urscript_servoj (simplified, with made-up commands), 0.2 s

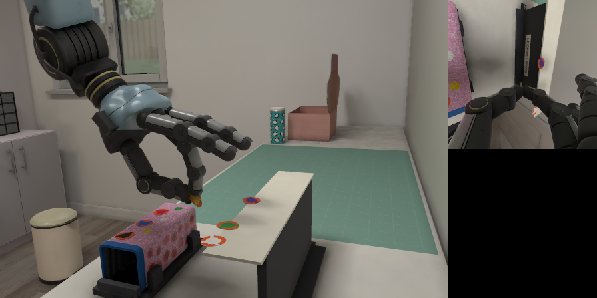R joints 33 41 6 122 101 -47 -22, 456 -419 170, -27 -61 -74, -31 -68 67, 0, tips 0 -10 174, 30 100 175, 0 7 178, -30 99 175. Torso joints 571. Camera -75 -464 341, 98 -2 -22, -3 -100 -4
servoj([0.5837, 0.7223, 0.1134, 2.1375, 1.7590, -0.8239, -0.3907])
rq_move(255)
set_thumb([0.000, -0.010, 0.174])
set_index([0.030, 0.100, 0.175])
set_middle([0.000, 0.007, 0.178])
set_ring([-0.030, 0.099, 0.175])
set_torso([0.571])

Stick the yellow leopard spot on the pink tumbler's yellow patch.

servoj([0.5910, 0.7282, 0.1703, 2.1285, 1.8371, -0.7754, -0.4264])
set_thumb([0.000, 0.007, 0.165])
set_index([0.030, 0.099, 0.175])
set_middle([0.000, -0.023, 0.160])
